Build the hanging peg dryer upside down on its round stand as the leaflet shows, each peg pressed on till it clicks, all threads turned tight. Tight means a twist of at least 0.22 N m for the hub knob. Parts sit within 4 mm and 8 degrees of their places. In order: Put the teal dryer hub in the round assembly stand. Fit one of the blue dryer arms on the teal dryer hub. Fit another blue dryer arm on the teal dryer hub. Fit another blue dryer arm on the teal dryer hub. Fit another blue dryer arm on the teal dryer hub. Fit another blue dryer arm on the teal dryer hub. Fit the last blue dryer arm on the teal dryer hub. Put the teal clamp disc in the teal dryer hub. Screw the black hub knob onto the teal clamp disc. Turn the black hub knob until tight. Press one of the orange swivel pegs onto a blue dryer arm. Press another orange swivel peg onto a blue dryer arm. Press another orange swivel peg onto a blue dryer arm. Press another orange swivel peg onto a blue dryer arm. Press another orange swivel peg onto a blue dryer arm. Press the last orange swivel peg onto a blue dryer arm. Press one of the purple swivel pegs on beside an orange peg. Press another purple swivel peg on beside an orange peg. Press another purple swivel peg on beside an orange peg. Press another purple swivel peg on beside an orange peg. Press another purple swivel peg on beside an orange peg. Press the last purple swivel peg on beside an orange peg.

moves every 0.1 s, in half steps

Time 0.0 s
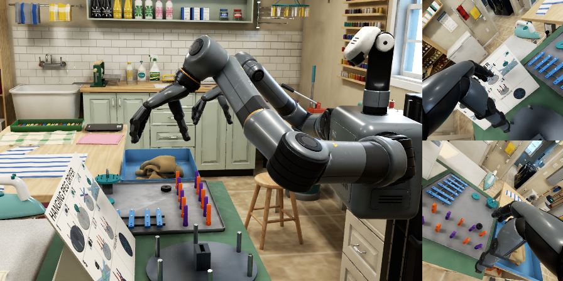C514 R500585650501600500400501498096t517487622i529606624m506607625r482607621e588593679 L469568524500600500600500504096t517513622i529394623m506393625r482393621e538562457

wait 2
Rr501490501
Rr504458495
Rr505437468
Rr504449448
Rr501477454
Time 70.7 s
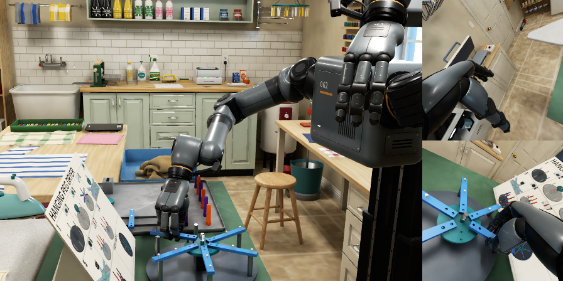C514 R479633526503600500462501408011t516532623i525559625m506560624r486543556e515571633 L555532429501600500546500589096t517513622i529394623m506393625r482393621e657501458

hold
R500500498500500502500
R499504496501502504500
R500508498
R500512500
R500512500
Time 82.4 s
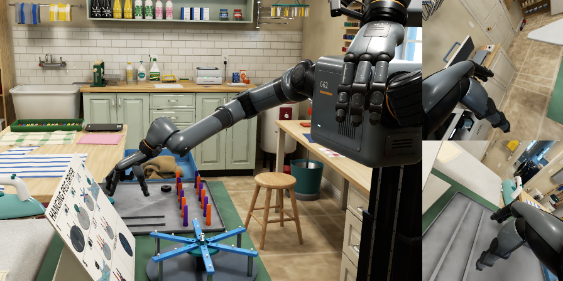C514 R435631596499600501400499506094t517491623i528598626m506603625r487540566e530569651 L555532429501600500546500589096t517513622i529394623m506393625r482393621e657501458

R435520579500506500500
R436522575500506502500e480500484
R435528573502506501500e476504477
R442532565502506501500e474510469
R456536548500506502500e476514469
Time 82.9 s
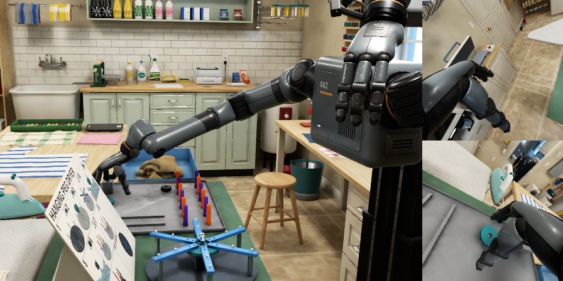C514 R417638616499600501401499511094t517491623i528598626m506603625r487540566e525570645 L555532429501600500546500589096t517513622i529394623m506393625r482393621e657501458

R471534532
R487518513
hold
hold
R500500500
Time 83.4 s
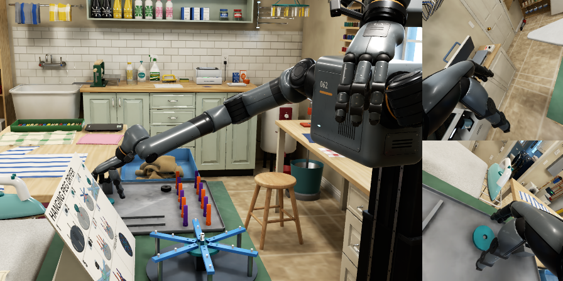C514 R413642621499600502401498512094t517491623i528598626m506603625r487540566e523571642 L555532429501600500546500589096t517513622i529394623m506393625r482393621e657501458

hold
hold
hold
hold
Rm500497500
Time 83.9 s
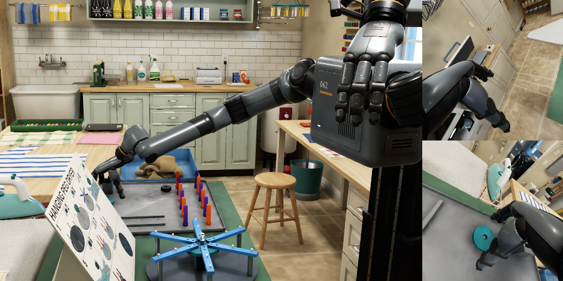C514 R413643621498600502401498512094t517491623i528598626m506603625r487540566e522571642 L555532429501600500546500589096t517513622i529394623m506393625r482393621e657501458

Rt500499500i500505499m500478497
Rt500498499i500506498m500457483
Rt501497499i501506498m500449461
Rm500465457
Rt500498500m500485469
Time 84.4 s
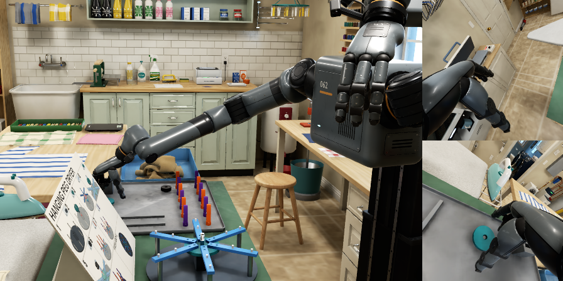C514 R413643621498600502401498512071t517488622i529605624m506546583r487540566e522571642 L555532429501600500546500589096t517513622i529394623m506393625r482393621e657501458

Rm500496487
Rm500499495
hold
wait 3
R500508500t500505502i500496501
R499516502t500510502i499489501
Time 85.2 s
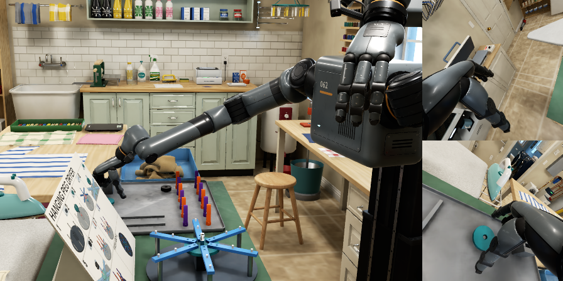C514 R413643621498600502401498512070t517488622i529604624m506544575r487540566e522572642 L555532429501600500546500589096t517513622i529394623m506393625r482393621e657501458

R499526502t500514502i499485501
R500528500i499487500
R500518500i500495500
Rt500503500i500497500
Rt500496499
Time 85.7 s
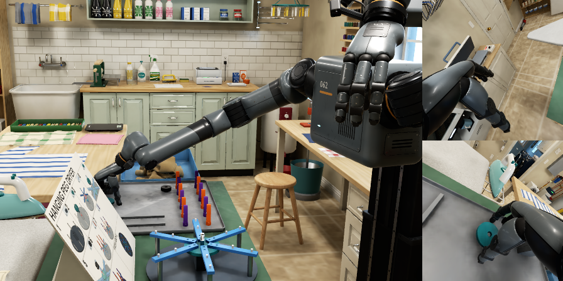C514 R413648621499600502401498512049t517501625i527588625m506544575r487540566e522574639 L555532429501600500546500589096t517513622i529394623m506393625r482393621e657501458

Rt500497500i499493500m500500499r500500499
Rt500506501i499486499m500500497r500500497
Rt501517501i499481498
Rt501519500i499485498m500500497r500500497
Rt501515499i499483497m500500497r500500497
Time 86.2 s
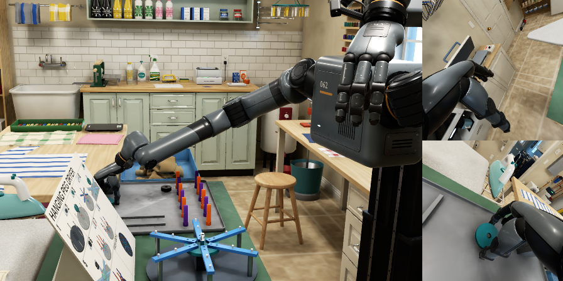C514 R413648621498600502401498512036t517508625i526577624m506544572r487540563e522574639 L555532429501600500546500589096t517513622i529394623m506393625r482393621e657501458

Rt500497498i501512501m500500503r500500503
Rt500496497i501514500
Ri501515500r500500504
Rt500500499i500499500
Rt500505501i499495500
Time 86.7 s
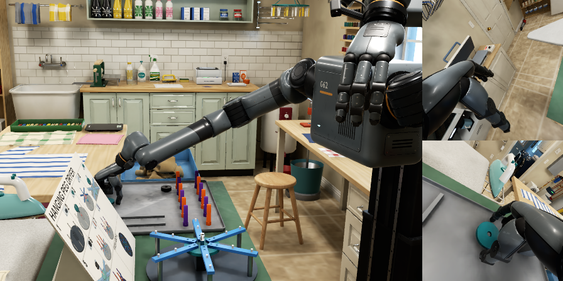C514 R413648621499600502401498512045t517506622i528590625m506544575r487540566e522574639 L555532429501600500546500589096t517513622i529394623m506393625r482393621e657501458

Rt500506501i499495500
Ri499496500
Ri499495500
Rt500502500
Rt500503500i499495500
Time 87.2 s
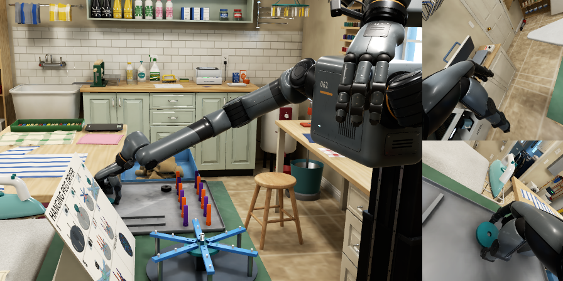C514 R413648621499600502401498512036t517510623i527581625m506544575r487540566e522574639 L555532429501600500546500589096t517513622i529394623m506393625r482393621e657501458

hold
Rt501510500i499490499m500500498r500500498
Rt501517498i499484497m500500497r500500497
R501494498t502518498i499483497
R505470495500496500500t502520498i499482497m500500497r500500497
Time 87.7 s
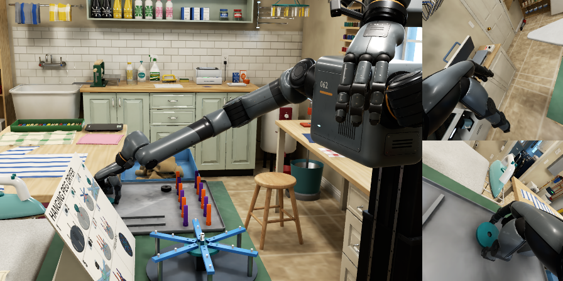C514 R413647620499600502401498512033t515512623i526579625m506544572r487540564e522574640 L555532429501600500546500589096t517513622i529394623m506393625r482393621e657501458

R511446485500492500500m500500497r500500497
R530434462500486500500m500500497
R548434443500480500500m500500497r500500497
R556440431500476500500
R560452424500476498500i498481497m500500497r500501497e518468531
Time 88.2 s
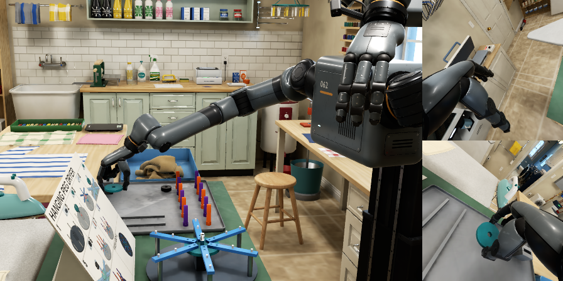C514 R424630607498600501400498496033t515512624i526579625m506544567r487540559e527566650 L555532429501600500546500589096t517513622i529394623m506393625r482393621e657501458

R563460419500474498500e514470525
R563466419500472498500t504519498m500500497r500501498e513478520
R565472419500472498500e510482514
R566474416500472498500
R566476416500470498500t504520497m500501499r500501499
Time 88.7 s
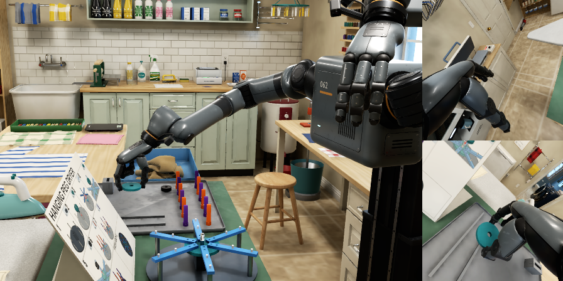C514 R442622585498600501405498470033t515512624i526579625m506544564r487541557e531560655 L555532429501600500546500589096t517513622i529394623m506393625r482393621e657501458

R566478416500468498500
R564480417500470498500
R564484417500470498500
R566484414500470498500
R566486416500470498500
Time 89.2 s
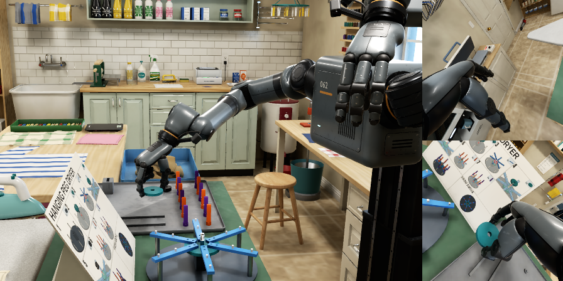C514 R460617562499600501417499444034t516512624i526579625m506545563r486542556e529561653 L555532429501600500546500589096t517513622i529394623m506393625r482393621e657501458

R566488416500470500500e481510480
R564490417500472500500
R565494419500474498500
R566498416500474498500
R566500416500474498500
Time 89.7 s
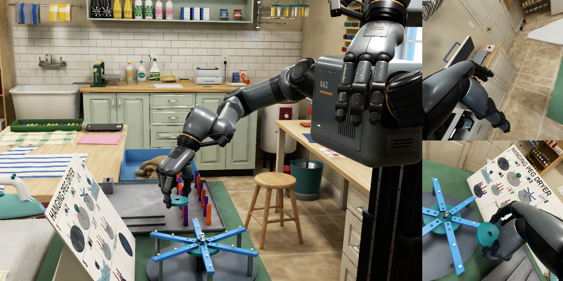C514 R479615539499600501434500425034t516512624i526579625m506545563r486542556e523567645 L555532429501600500546500589096t517513622i529394623m506393625r482393621e657501458

R566506416500474498500
R565514419500476500500
R558524424500480500500
R539534450500486498500
R524538472498490499500
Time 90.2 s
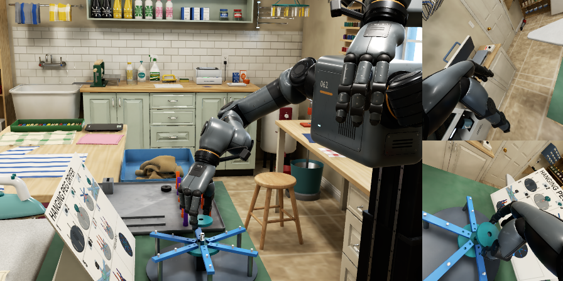C514 R493621521500600501450501414034t516512624i526579625m506545563r486542556e518577632 L555532428501600500546500589096t517513622i529394623m506393625r482393621e657501458

R510524489
hold
R500500500500500500500
Rt505519497
hold
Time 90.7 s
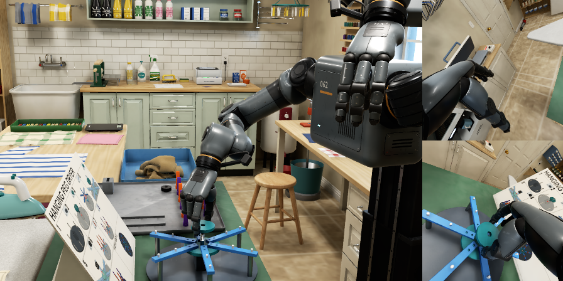C514 R494623520500600500451500413034t517512623i526579625m506545563r486542556e519578631 L555532429501600500546500589096t517513622i529394623m506393625r482393621e657501458

hold
hold
R500502500
R500508500
R500512498
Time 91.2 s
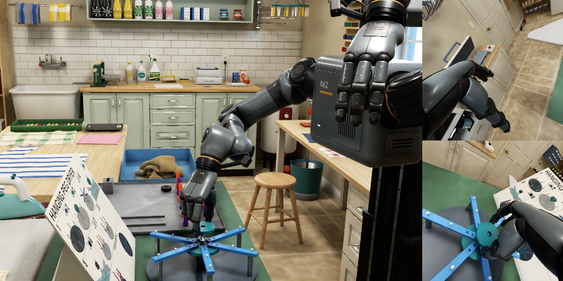C514 R494625520500600500451500413034t517512623i526579625m506545563r486542556e519579631 L555532429501600500546500589096t517513622i529394623m506393625r482393621e657501458

R500510498501498498500
R498510499
R498510500t502519497
R500512500
R500512500
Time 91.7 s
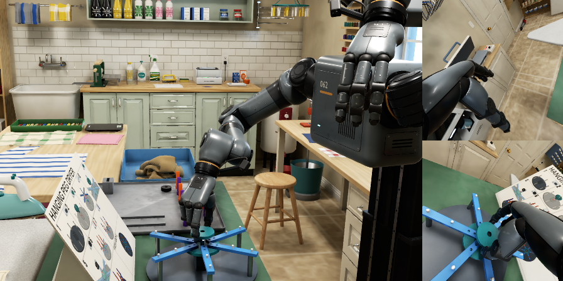C514 R494628520501600501451501413034t516512623i526579625m506545563r486542556e519579630 L555532429501600500546500589096t517513622i529394623m506393625r482393621e657501458

R500510500
R500510500
R500512500
R500512500
R500510500
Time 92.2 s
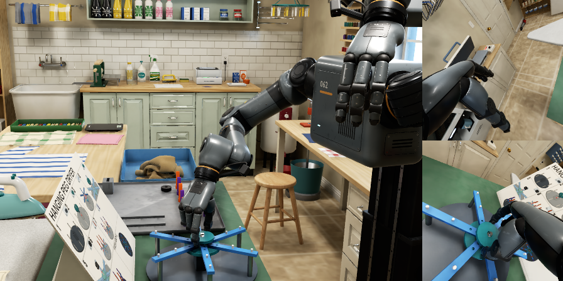C514 R494631520501600501451501413034t516512623i526579625m506545563r486542556e520581630 L555532429501600500546500589096t517513622i529394623m506393625r482393621e657501458

R500510500
R500512500
R500510500
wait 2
Rt502513499i499488498
Rt501503500i500497500
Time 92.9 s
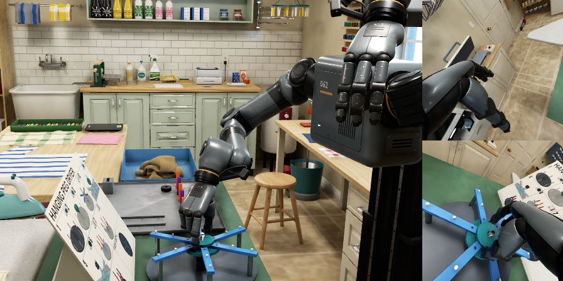C514 R494633520501600501451501413034t516512623i526579625m506545563r486542556e521582630 L555532429501600500546500589096t517513622i529394623m506393625r482393621e657501458

Rt500499500i500501500
Rt500499500i500501500
Rt500498500i500502500
R500498502t500498500i500502500
R500482502t501494500i501507500m500499503r500499503e490488502
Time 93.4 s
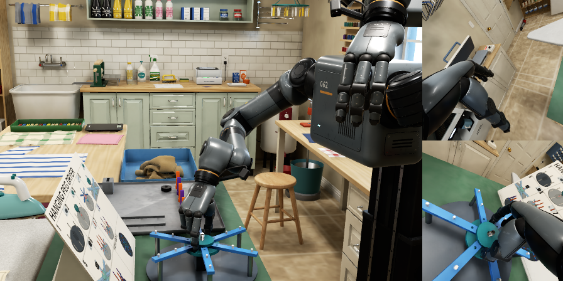C514 R494633520501600501451501413038t516509623i527582625m506545563r486542556e521582630 L555532429501600500546500589096t517513622i529394623m506393625r482393621e657501458

R502462500t501492500i501509500m500500506r500499505e486482503
R502454500m500500506r500499505e486480501
R500456500m500500506r500499506
R500474500m500499505r500499505
Rm500499504r500499504
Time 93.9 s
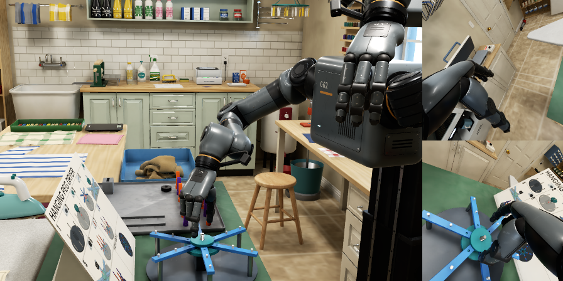C514 R494623520501600501451501413050t517501623i528591625m506544572r487540564e518577631 L555532429501600500546500589096t517513622i529394623m506393625r482393621e657501458

hold
Rm500500502r500500501
Rm500500501
Rt500499500i500502500m500500504
Rt500495500i501507500m500505522
Rt500490500i501512499m500529543
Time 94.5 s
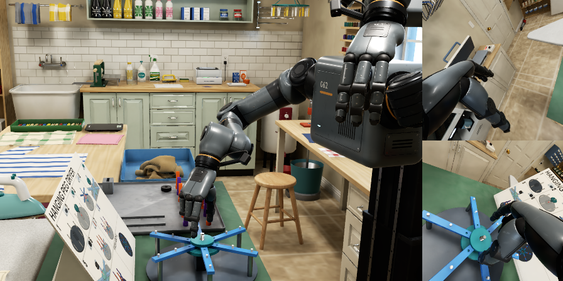C514 R494623520501600501451501413056t517498623i528596625m506545589r487540566e518577631 L555532429501600500546500589096t517513622i529394623m506393625r482393621e657501458

Rt500488499i501512498m500552543
Rm500552525
Rt500496499m500537507
Rm500518500
Ri500501500
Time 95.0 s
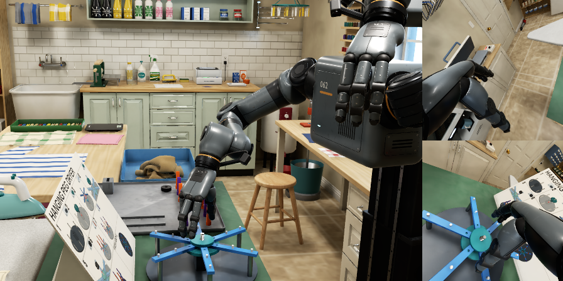C514 R494623520501600501451501413096t517487622i529606623m506606625r487540566e518577631 L555532429501600500546500589096t517513622i529394623m506393625r482393621e657501458

R499498502t500502501i499493502m500497500
R492488520500498500500t500508502i499487502m500489500
R484480543500496500500t500512502i499485501m500488500
R472484571500492500500t500513501i499490500m500488500
R464490589500488500500i499491499m500488500
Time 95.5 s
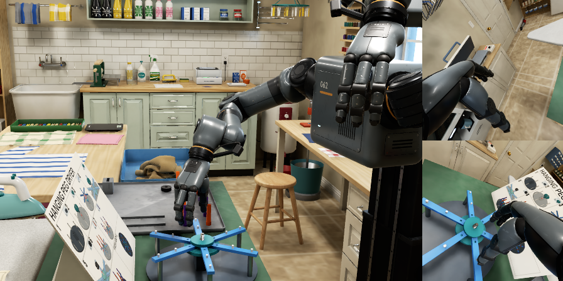C514 R489620531500600501455501411073t517501625i527589625m506592625r487540566e519571639 L555532428501600500546500589096t517513622i529394623m506393625r482393621e657501458

R460496598500488500500i499490500m500488500
R460500600500486500500t500504499i499491500m500490500
R462504600500486500500t500509500i500495500m500495500
R462506600500486500500t500510500m500497500
R464510601502486500500t500502500i500498500m500497500
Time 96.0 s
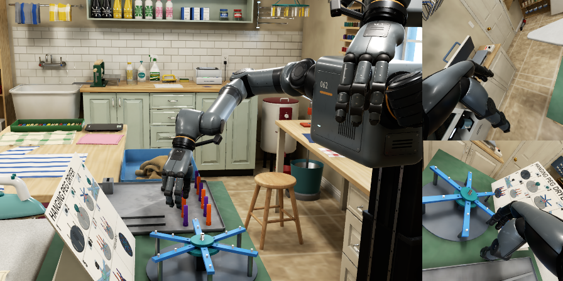C514 R478621559500600501467501405052t517511624i527579625m506580625r487540566e528552656 L555532429501600500546500589096t517513622i529394623m506393625r482393621e657501458

R466510601502486500500i500500499m500499500
R469512602502484500500t500502500i500501500
R471512602500484500500t500506499i500498500m500498499
R475512601500484498500t500500499i500500501m500501500
R475514603500484498500t500501500i500499500m500500499e512478505
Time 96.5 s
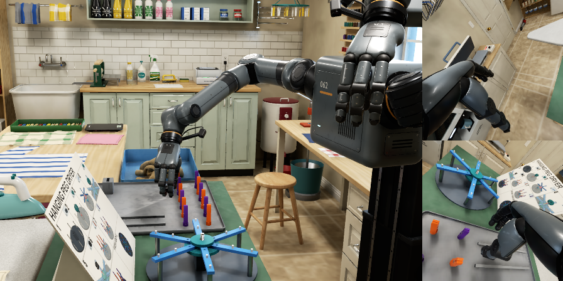C514 R470624587500600501481501402050t517513623i526579625m506579624r487540566e535540661 L555532429501600500546500589096t517513622i529394623m506393625r482393621e657501458

R477514604500482500500i500501500m500501500
R479516604502482500500t500502500
R482518605502484500500
R484518605500484500500
R486520604500484500500
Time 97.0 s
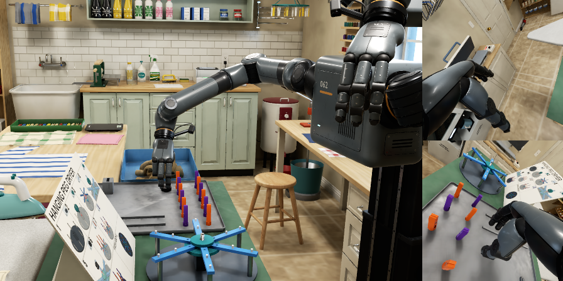C514 R464628616500600501497501400049t517514623i526579625m506579624r487540566e537540662 L555532429501600500546500589096t517513622i529394623m506393625r482393621e657501458

R488522606502486500500
R488524606502486500500
R490526603500488500500
R490530603500488500500
R493534598502488501500e477538481
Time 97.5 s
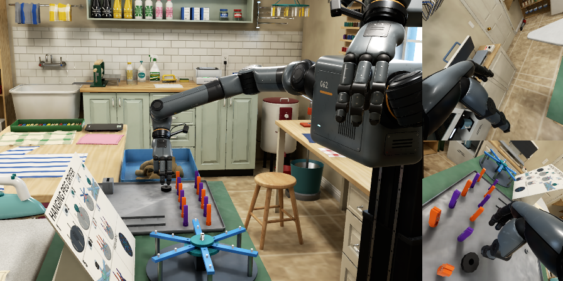C514 R462636645500600500509500400049t517514623i526579625m506579624r487540566e535549660 L555532429501600500546500589096t517513622i529394623m506393625r482393621e657501458

R493536576502492501500e474536477
R495534555502494500500e473534474
R498522527
hold
hold
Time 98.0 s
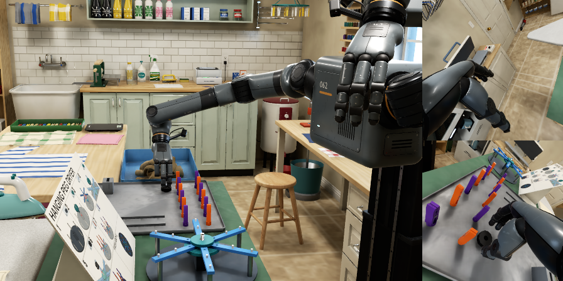C514 R461641655500600501513501401049t517514623i526579625m506579624r487540566e529556655 L555532429501600500546500589096t517513622i529394623m506393625r482393621e657501458

hold
R500506502
R500516502501500498500
R499526502
R498530500
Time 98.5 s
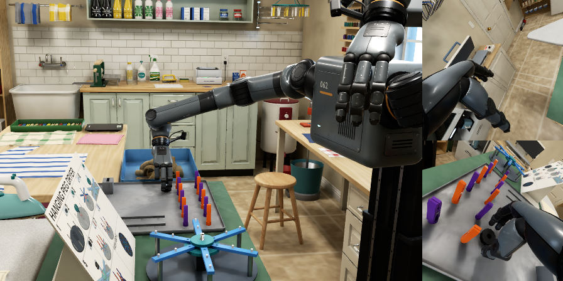C514 R461645655501600502513501401049t517514623i526579625m506579624r487540566e528558654 L555532429501600500546500589096t517513622i529394623m506393625r482393621e657501458

R500520500
hold
hold
hold
Rt500503500i500497500m500498500
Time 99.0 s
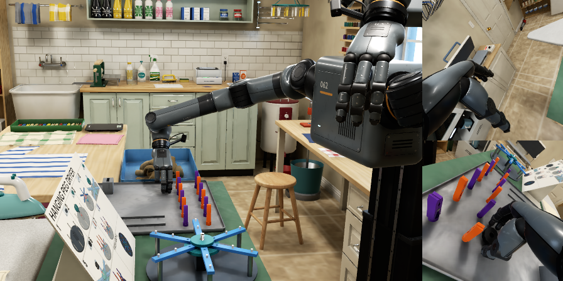C514 R461647655501600502513502401049t517514623i526579625m506579624r487540566e527560652 L555532429501600500546500589096t517513622i529394623m506393625r482393621e657501458

Rt500505500i500495500m500496500
Ri500495500m500496500
Rt500504500i499495500m500496500
Rt500504500i499494500m500496500
Ri499494500m500496500
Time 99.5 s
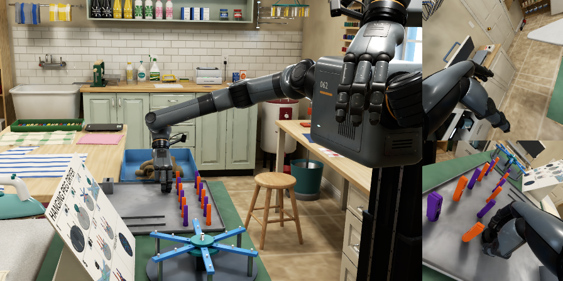C514 R461647655501600502513502401035t517520624i526571625m506573624r487540566e527560653 L555532429501600500546500589096t517513622i529394623m506393625r482393621e657501458

Rt500504500i499494500m500496500
Rt500499500i500499499m500496500
Rm500496500
Rm500496501
Rm500496500
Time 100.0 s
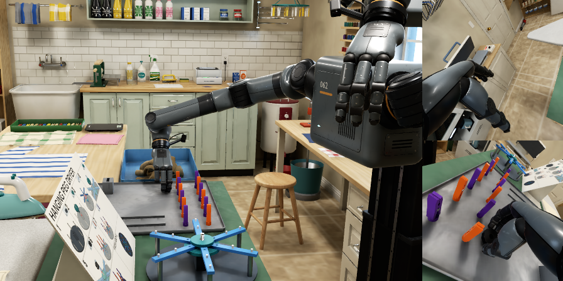C514 R461647655501600502513502401034t517519624i526570624m506568625r487540566e527560653 L555532429501600500546500589096t517513622i529394623m506393625r482393621e657501458

Rt500504499m500500499
Rt501510499i500497500m500498499r500500498
Rm500498499r500500497
R500496498t500509499m500496499
R495478489500496500500t500510498i500495499m500494498r500500497
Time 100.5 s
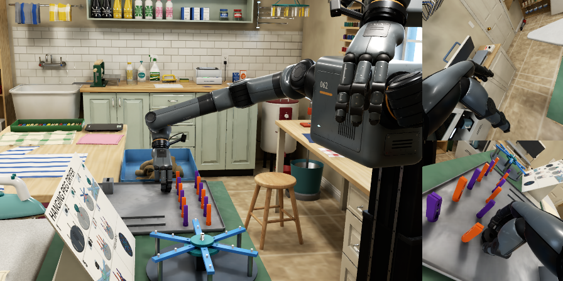C514 R461646655501600502514502401031t517522623i526570625m506568625r487540564e527560653 L555532429501600500546500589096t517513622i529394623m506393625r482393621e657501458

R490456476500488500500t500511498i500494499m500493498r500500497
R489446443500478500500t501511498
R489446410500470500500t501513498i499492499m500492498r500500497
R499452391500466500500
R511456384500462500500e494474501
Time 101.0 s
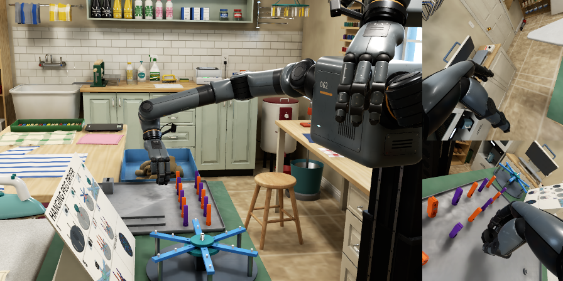C514 R459633634500600502538502408030t517521624i525569625m506567625r487540559e528554655 L555532429501600500546500589096t517513622i529394623m506393625r482393621e657501458

R523464381500458498500t501514497m500493497r500501498
R532468383500458498500t501516497i499492498m500492497
R538472382498456499500t501515497i500493498m500493497
R540472384498454500500r500501499
R543476385500452500500t501514497i500494498m500494498
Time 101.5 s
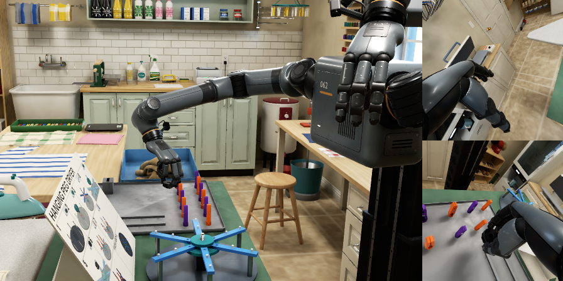C514 R468624601500600502573501432030t516521624i525568625m506567624r487542557e524552652 L555532429501600500546500589096t517513622i529394623m506393625r482393621e657501458

R543478385500452498500r500501499e465516463
R542480383500452498500t502516496i499493498m500493497r500501499e461516456
R542482381500452500500t502517496i499492498m500492497e459520448
R540484384500454500500t502519496i499491498m500491497e456526436
R540484382498454499500e453524425
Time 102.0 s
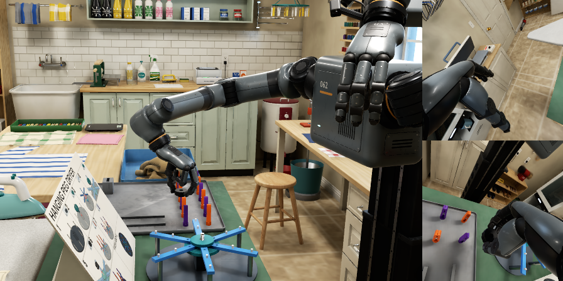C514 R480619569500600502596501471030t517522624i526569624m506567624r486543556e513557639 L555532429501600500546500589096t517513622i529394623m506393625r482393621e657501458

R540486382498456499500
R537488380500456500500t501518496
R537490378500458500500
R535494379500460500500e462492386
R533500381500464500500e470482384
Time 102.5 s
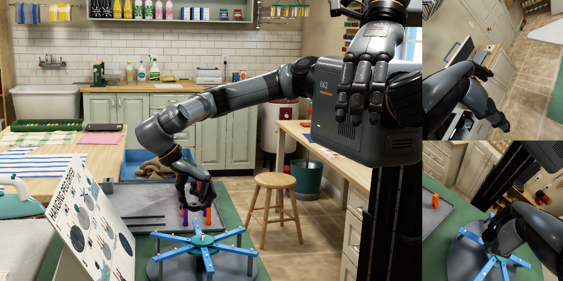C514 R490617536500600502599500511030t517522624i526569625m506567625r486543556e502561611 L555532429501600500546500589096t517513622i529394623m506393625r482393621e657501458

R531506388498468500500e481478387
R523518416498476500500e492486407
R513524450498484500500e502500440
R507518478e503506470
hold
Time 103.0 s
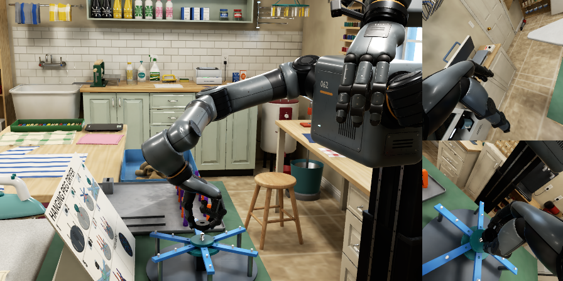C514 R495621519500600502596500527030t517522624i526569625m506567625r486543556e501559589 L555532428501600500546500589096t517513622i529394623m506393625r482393621e657501458

Rt501515497i499492498
Rt501512497i499493498m500493497
R500500500
R500504500
R500510502m500494498
